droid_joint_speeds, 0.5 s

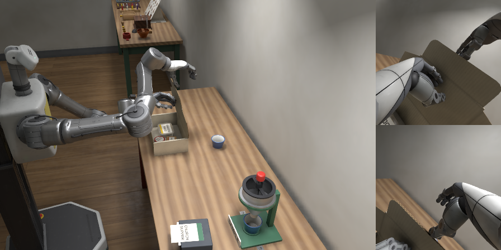R joints 89 42 -60 97 46 -79 66, 776 -42 1134, 34 5 -94, 93 12 35, 70, tips 12 8 134, 25 94 135, 7 95 135, -11 95 131. L joints 41 12 -44 105 -33 -64 133, 705 -46 1017, 71 -69 -16, -70 -67 -23, 25, tips 15 -30 134, 25 -71 135, 7 -72 136, -11 -72 131. Torso joints 603. Base. Camera 220 -1410 1832, 33 77 -55, 92 -38 1

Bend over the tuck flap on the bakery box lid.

[-0.14, 0.11, 0.06, 0.39, -0.06, 0.02, 0.04, 0.31, 0.000, 0.000, 0.000, 0.000, 0.000, 0.000, 0.000, 0.000, 0.000, 0.000, 0.000, 0.000, 0.00, 0.00, 0.00, 0.00, 0.00, 0.01, 0.00, 0.75, 0.000, 0.000, 0.000, 0.001, -0.002, -0.002, 0.000, -0.002, 0.001, 0.000, 0.000, 0.000, 0.000, 0.000, 0.000, 0.000]
